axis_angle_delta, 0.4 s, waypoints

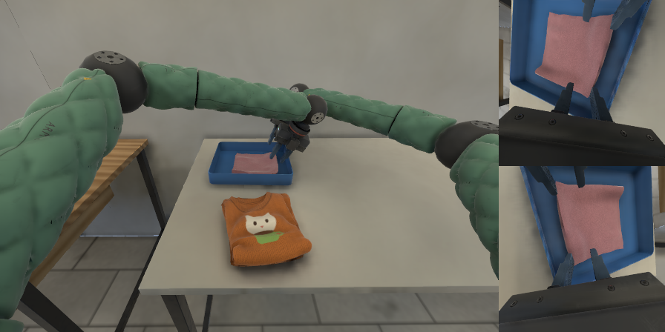R 908 -141 76, -19 42 -88, 4 90 43, 32. L 788 -134 78, 20 40 -89, -3 -91 -42, 32. Base. Camera 154 -7 443, 85 -3 -53, -4 -100 0

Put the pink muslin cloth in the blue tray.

right position: 0.0 -0.1 2.6; rotation: -0.78 -0.62 0.14 0.3
left position: 0.0 0.2 2.6; rotation: -0.89 0.41 0.19 0.2
